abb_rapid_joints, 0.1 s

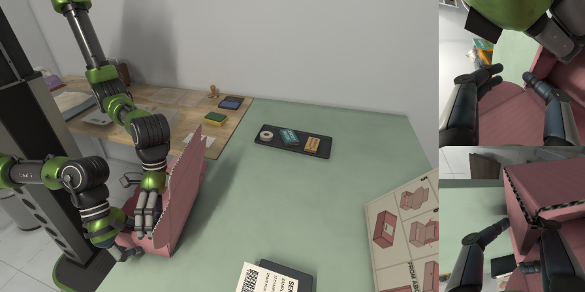R joints -11 -10 106 -31 -78 -77, 482 -174 29, 35 25 -90, -18 96 19, 3, tips 0 -10 143, 12 10 145, -12 11 145. L joints -32 16 85 10 -89 -39, 534 -171 113, 26 -78 -57, -18 54 -82, 32, tips 0 27 146, 12 -23 147, -12 -23 146. Torso joints 701. Base. Camera 818 -402 588, -31 74 -59, 93 36 -4
T_ROB_R: MoveAbsJ [-11.1,-10.2,106.2,-30.6,-78.1,-77.4], vmax, fine, tool0;
T_ROB_R: g_MoveTo 3.1;
T_ROB_R: Set_thumb [0.0,-9.8,142.8];
T_ROB_R: Set_index [11.5,10.2,144.9];
T_ROB_R: Set_middle [-11.5,10.7,145.2];
T_ROB_L: MoveAbsJ [-32.1,15.7,85.2,9.5,-89.2,-38.6], vmax, fine, tool0;
T_ROB_L: g_MoveTo 32.5;
T_ROB_L: Set_thumb [0.0,26.6,145.9];
T_ROB_L: Set_index [11.5,-22.6,147.0];
T_ROB_L: Set_middle [-11.5,-23.2,146.4];
Set_torso [701.1];
Set_base [0.0,0.0,0.0];

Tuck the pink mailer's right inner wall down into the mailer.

T_ROB_R: MoveAbsJ [-11.1,-10.2,106.3,-30.5,-78.1,-77.3], vmax, fine, tool0;
T_ROB_R: g_MoveTo 0.0;
T_ROB_R: Set_thumb [0.0,11.0,130.9];
T_ROB_R: Set_index [11.5,-11.0,133.7];
T_ROB_R: Set_middle [-11.5,-8.7,135.6];
T_ROB_L: MoveAbsJ [-32.2,15.7,85.1,9.7,-89.1,-38.5], vmax, fine, tool0;
T_ROB_L: g_MoveTo 33.9;
T_ROB_L: Set_thumb [0.0,27.3,146.4];
T_ROB_L: Set_index [11.5,-22.2,146.9];
T_ROB_L: Set_middle [-11.5,-23.3,146.4];
Set_base [0.2,0.0,0.0];
